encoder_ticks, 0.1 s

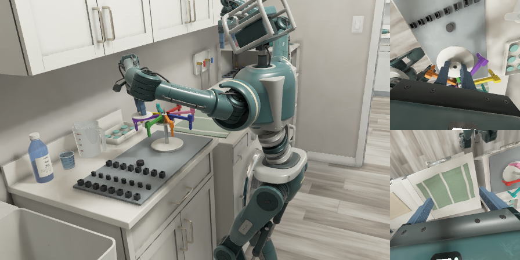R joints 164 53 -127 91 -49 116 -146, 345 -331 419, 0 0 -100, 0 100 0, 110. L joints 123 48 -111 94 118 -91 -73, 461 235 229, -5 -11 -99, 90 -44 1, 26. Torso joints 421. Base. Camera -471 1254 680, 51 -77 -37, -85 -53 -6
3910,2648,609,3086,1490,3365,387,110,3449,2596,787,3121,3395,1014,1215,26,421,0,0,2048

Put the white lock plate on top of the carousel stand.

3910,2649,608,3087,1490,3364,387,110,3457,2511,811,3128,3434,1036,1302,0,421,0,0,2048
